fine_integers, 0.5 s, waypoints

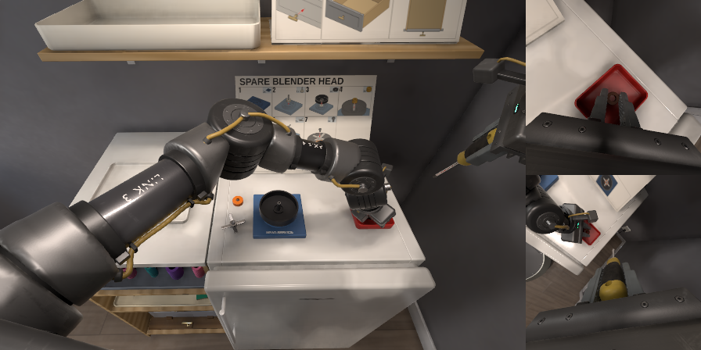R 526 -285 311, 42 -3 -91, 86 -31 41, 33. L 575 -199 24, 40 -37 -84, -67 -74 0, 21. Base. Head 12 46. Camera 128 16 589, 67 14 -73, 21 -98 0
52598,-28524,31116,22932,16548,4821,3288,57513,-19882,2400,26403,-10256,7787,2054,0,0,0,2082,8111

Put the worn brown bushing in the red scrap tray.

52611,-28523,31139,22928,16546,4824,0,57568,-19915,3628,26414,-10277,7763,3454,15,1,3,2056,8111
